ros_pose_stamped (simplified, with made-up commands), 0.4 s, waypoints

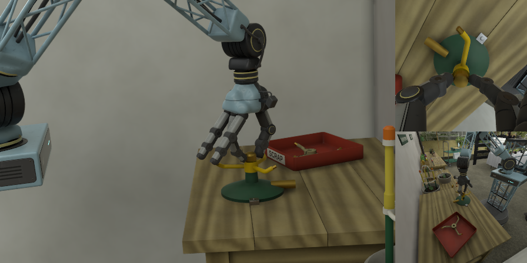R 677 -54 108, 0 1 -100, -94 -34 -1, 27, tips 0 -27 176, 30 124 157, 0 24 179, -30 124 157. Camera 309 -1335 466, 18 96 -22, 98 -20 -8
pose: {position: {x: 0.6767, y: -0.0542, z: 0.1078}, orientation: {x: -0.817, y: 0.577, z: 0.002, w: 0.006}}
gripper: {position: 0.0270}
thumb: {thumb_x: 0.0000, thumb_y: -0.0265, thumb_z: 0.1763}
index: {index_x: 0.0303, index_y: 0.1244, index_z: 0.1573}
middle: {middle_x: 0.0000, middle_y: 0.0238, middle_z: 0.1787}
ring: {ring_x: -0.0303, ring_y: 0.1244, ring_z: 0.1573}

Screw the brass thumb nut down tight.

pose: {position: {x: 0.6762, y: -0.0538, z: 0.1069}, orientation: {x: -0.607, y: 0.794, z: 0.001, w: 0.002}}
gripper: {position: 0.0090}
thumb: {thumb_x: 0.0000, thumb_y: -0.0103, thumb_z: 0.1702}
index: {index_x: 0.0303, index_y: 0.1142, index_z: 0.1659}
middle: {middle_x: 0.0000, middle_y: -0.0005, middle_z: 0.1686}
ring: {ring_x: -0.0303, ring_y: 0.1131, ring_z: 0.1664}
